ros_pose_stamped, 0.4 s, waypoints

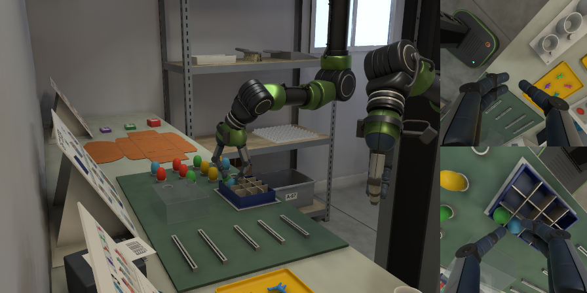R 450 -182 876, 0 0 -100, -70 71 0, 25, tips 0 -21 146, 12 20 147, -12 21 147. L 379 290 981, 0 0 -100, 77 64 0, 16, tips 0 17 146, 12 -16 146, -12 -16 146. Base. Camera 905 803 1266, -38 -88 -27, -92 40 -2
right_pose: {position: {x: 0.4500, y: -0.1824, z: 0.8756}, orientation: {x: -0.379, y: 0.925, z: 0.001, w: 0.001}}
right_gripper: {position: 0.0246}
right_thumb: {thumb_x: 0.0000, thumb_y: -0.0211, thumb_z: 0.1459}
right_index: {index_x: 0.0115, index_y: 0.0198, index_z: 0.1468}
right_middle: {middle_x: -0.0115, middle_y: 0.0213, middle_z: 0.1474}
left_pose: {position: {x: 0.3788, y: 0.2901, z: 0.9809}, orientation: {x: 0.424, y: 0.906, z: -0.002, w: 0.001}}
left_gripper: {position: 0.0158}
left_thumb: {thumb_x: 0.0000, thumb_y: 0.0171, thumb_z: 0.1456}
left_index: {index_x: 0.0115, index_y: -0.0157, index_z: 0.1464}
left_middle: {middle_x: -0.0115, middle_y: -0.0157, middle_z: 0.1464}
base: {forward: 0.0000, left: 0.0000, turn_left: 0.000}

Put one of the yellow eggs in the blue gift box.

right_pose: {position: {x: 0.4540, y: -0.2601, z: 0.8964}, orientation: {x: -0.379, y: 0.926, z: 0.000, w: 0.002}}
right_gripper: {position: 0.0339}
right_thumb: {thumb_x: 0.0000, thumb_y: -0.0259, thumb_z: 0.1459}
right_index: {index_x: 0.0115, index_y: 0.0251, index_z: 0.1468}
right_middle: {middle_x: -0.0115, middle_y: 0.0243, middle_z: 0.1474}
left_pose: {position: {x: 0.3785, y: 0.2901, z: 0.9810}, orientation: {x: 0.424, y: 0.906, z: -0.002, w: 0.001}}
left_gripper: {position: 0.0154}
left_thumb: {thumb_x: 0.0000, thumb_y: 0.0171, thumb_z: 0.1457}
left_index: {index_x: 0.0115, index_y: -0.0158, index_z: 0.1463}
left_middle: {middle_x: -0.0115, middle_y: -0.0158, middle_z: 0.1463}
base: {forward: 0.0000, left: 0.0001, turn_left: 0.000}
